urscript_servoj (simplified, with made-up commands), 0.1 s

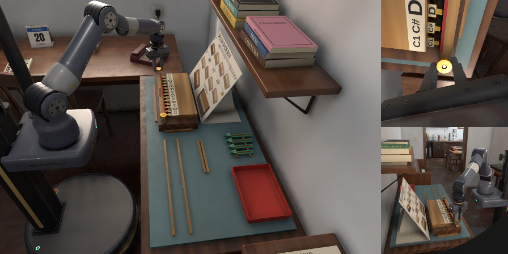R joints -49 60 48 0 72 -66, 465 459 98, 0 -1 -100, -91 -41 0, 29. Torso joints 475. Base. Camera 444 -788 830, 12 72 -68, 99 -13 4
servoj([-0.8482, 1.0495, 0.8414, -0.0035, 1.2521, -1.1493])
rq_move(188)
set_torso([0.475])
set_base([0.000, 0.000, 0.0000])

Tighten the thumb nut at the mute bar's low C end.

servoj([-0.8504, 1.0494, 0.8420, -0.0108, 1.2546, -0.6731])
rq_move(201)
set_base([0.000, 0.000, -0.0002])
